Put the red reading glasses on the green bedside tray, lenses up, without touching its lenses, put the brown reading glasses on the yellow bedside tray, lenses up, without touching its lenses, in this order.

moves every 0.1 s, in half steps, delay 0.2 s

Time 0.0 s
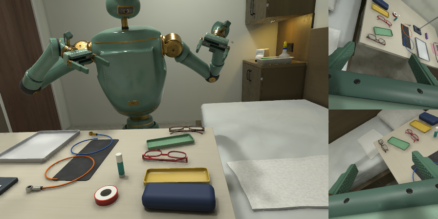C517 R434514459582542461453511412110e334532505 L551512483459549423411462523110e571546564

hold
L500498500
L502498496498500501500
L503494488495500504500
L506490478494498505500
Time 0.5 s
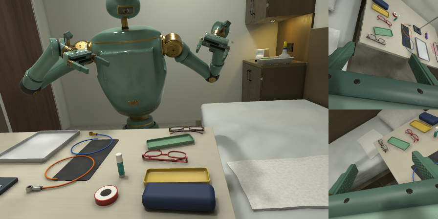C517 R434514459582542461453511412110e334532505 L551512483459549423411462523110e572546564

L509486470492498509500
R500498503 L512484460490498510500
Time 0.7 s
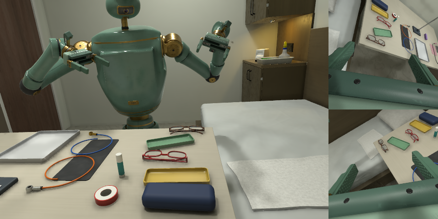C517 R434514459582542461453511412110e334532505 L552511481458547422411461524110e572546562

L513482452489498511500
L512480445487498515500
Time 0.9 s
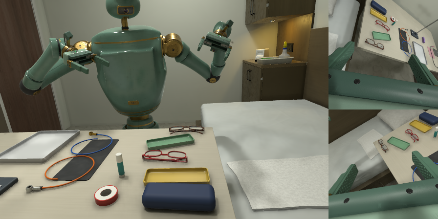C517 R434514459582542461453511412110e334532505 L553509476457542420413458525110e573547560

L512480437487498515500e500512452
L508482433488498517500e501510446
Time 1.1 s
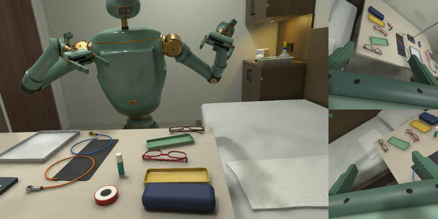C517 R434514459582542461453511412110e334532505 L555508471456537419415455526110e573547555

R500500500 L503484426489498519500e501508446
L495488422492500519500e498508443
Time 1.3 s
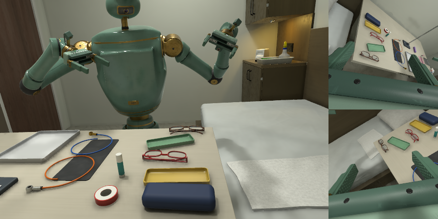C517 R434514459582542461453511412110e334532505 L556506464454531417417451528110e573548549

L482494422495502519500e493508439
L468502423499506518500e489508437
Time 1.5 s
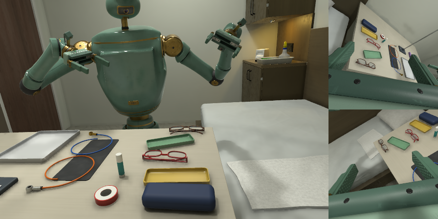C517 R434514459582542461453511412110e334532505 L556504455452525416421446529110e574549543

L451510424502510519500e487508434
L432516426506514518500e484506431
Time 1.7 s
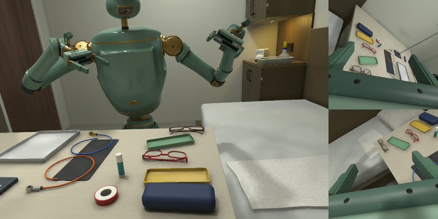C517 R434514459582542461453511412110e334532505 L554504446449520416426441531110e573549536

L416518431511518514500e480504429
L401518435511520511500e478498426
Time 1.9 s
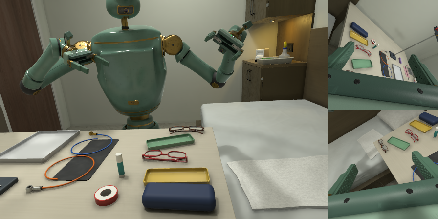C517 R434514459582542461453511412110e334532505 L548506438444518419432435533110e571550528

L392518443512522509500e475494426
L381518449514522505500
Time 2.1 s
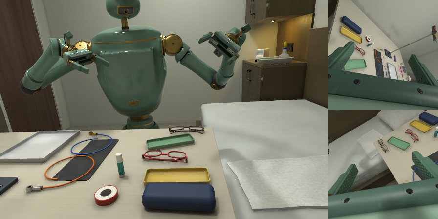C517 R434514459582542461453511412110e334532505 L538508430437519425438430535110e569549520

L375518454514522499500
L372518460513522495500e474472424
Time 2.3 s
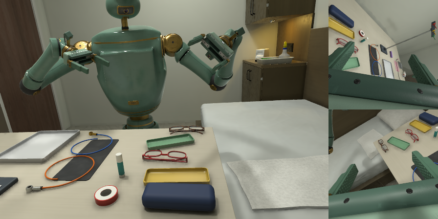C517 R434514459582542461453511412110e334532505 L525510423430520432443427537110e566548511

L373520470513522490500e477464429
L376522478512520486500e476460430
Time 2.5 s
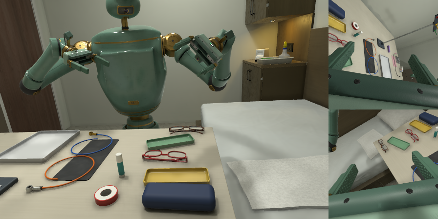C517 R434514459582542461453511412110e334532505 L511513418425525439445425537110e563545503

L384526482511518481500e474456434
L393530487510516477500e473450437
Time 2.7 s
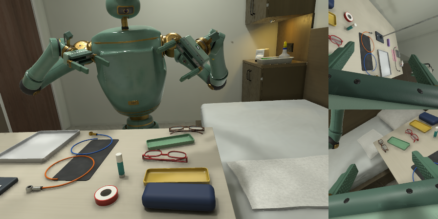C517 R434514459582542461453511412110e334532505 L497515414421531447445426538110e560541495

L404534491507512474500e476444443
L418540493505510471500e475442449
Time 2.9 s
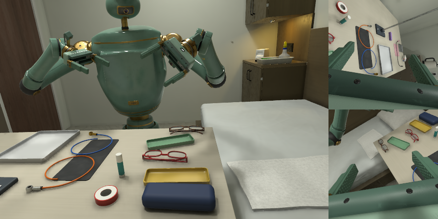C517 R434514459582542461453511412110e334532505 L485518412421539454442428539110e557535488

L433542492505506468500e476438453
L449544490501504466500e477436457
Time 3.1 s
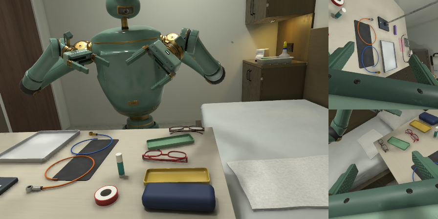C517 R434514459582542461453511412110e334532505 L475523410423548458437433539110e554529482

L468542485498502466500e480436465
L484540482498498466500e481434469
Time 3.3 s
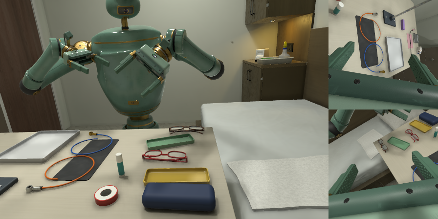C517 R434514459582542461453511412110e334532505 L468527409429558461430441539110e552522477

L498538478496494465500e483436475
L513532475494494467500e485440481
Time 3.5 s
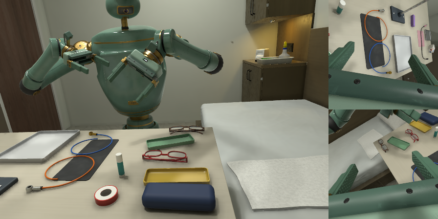C517 R434514459582542461453511412110e334532505 L465532407437567460423451540110e550515474

L523524471492492468500e485440484
L532518470492492471500e485444487
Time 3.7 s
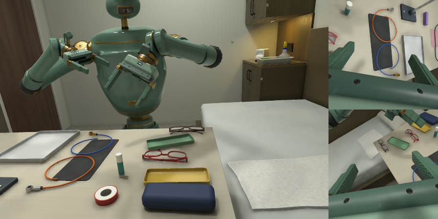C517 R434514459582542461453511412110e334532505 L465536404447574458416462539110e548509472

L539512469493492472500e488448491
L544506468492490473500e491452495
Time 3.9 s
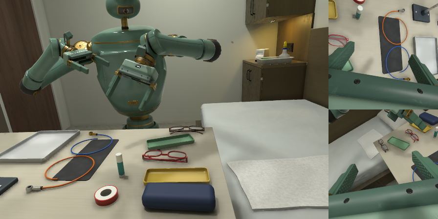C517 R434514459582542461453511412110e334532505 L468539401457578454411473537110e547503471

L543502471491490476500e489456496
L540496474491492479500e492462499
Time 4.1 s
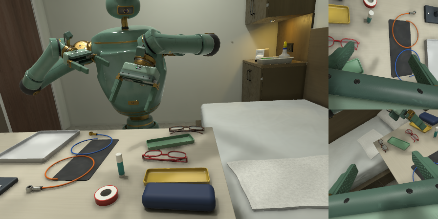C517 R434514459582542461453511412110e334532505 L473540397467581451408484535110e545497470

L538494478492492483500e496468501
L535494480493492485500e496474501
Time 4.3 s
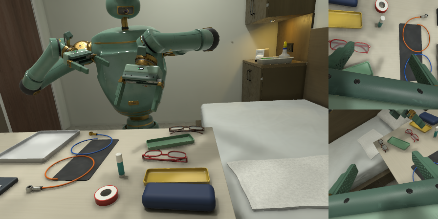C517 R434514459582542461453511412110e334532505 L477540394476582447405493532110e545493470

L530494484496494488500e496478501
L520494490497496492500e494484499
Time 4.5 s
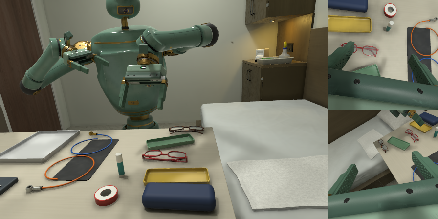C517 R434514459582542461453511412110e334532505 L481540391483581444404500529110e544490470

L511494494496498495500
L506496498498498497500
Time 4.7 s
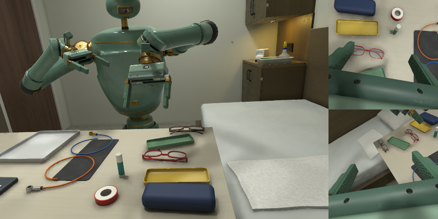C517 R434514459582542461453511412110e334532505 L484539389487581443404504527110e544488470

hold
hold
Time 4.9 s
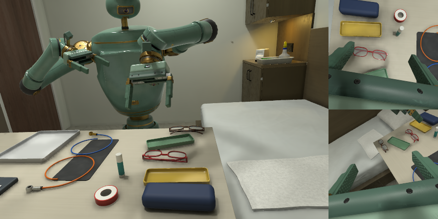C517 R434514459582542461453511412110e334532505 L485539389489581442404506527110e544488470

hold
hold
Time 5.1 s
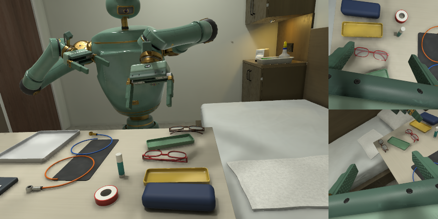C517 R434514459582542461453511412110e334532505 L485539389489581442404506526110e544488470

hold
L500498503
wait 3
R500506500 L500506500
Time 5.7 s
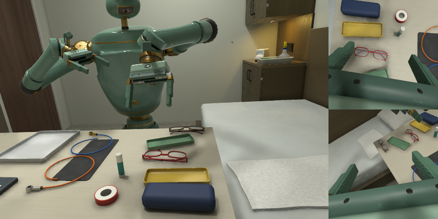C517 R434514459582542461453511412110e334532505 L485539389489581442404506526110e544488470

R499520498e496516495 L500522500e505532493
R499536498e493532488 L500540500e510558487
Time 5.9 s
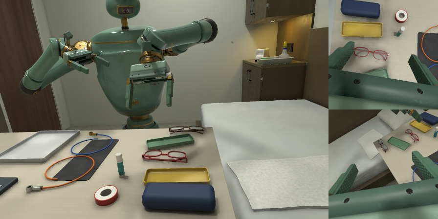C517 R434515459582542461453511412110e334532505 L485539389489581442404506526110e544488470

R500548497503500500500e495544487 L500552497503500500500e513568485
R501554494e495546494 L500552497e512568486
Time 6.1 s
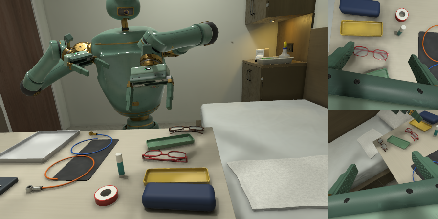C517 R434519459582542461453511412110e333536504 L485544389489581442404506526110e545494468

R501556494503500500500e496548495 L500544503e510560487
R500554490504500499500e498546491 L500536503e511552489
